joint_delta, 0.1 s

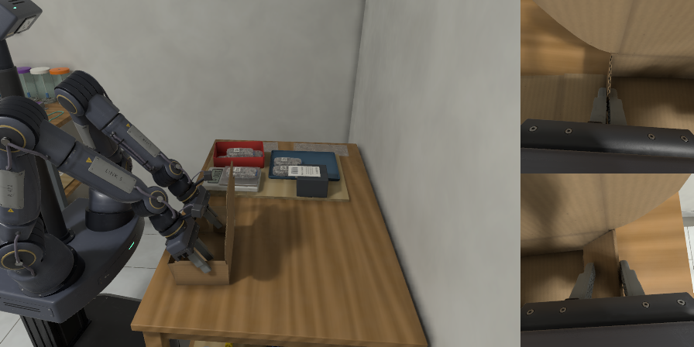R joints -37 27 -18 117 -59 17 60, 491 -76 66, 55 10 -83, 19 -98 0, 36. L joints -75 48 -64 129 -71 -3 105, 455 125 41, 62 10 -78, 16 -99 0, 2. Torso joints 368. Base. Camera 791 -772 741, -19 85 -48, 98 22 0

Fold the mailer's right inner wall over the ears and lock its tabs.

R469547451501460500549478 L506482514500491519499501 T498 B500500500
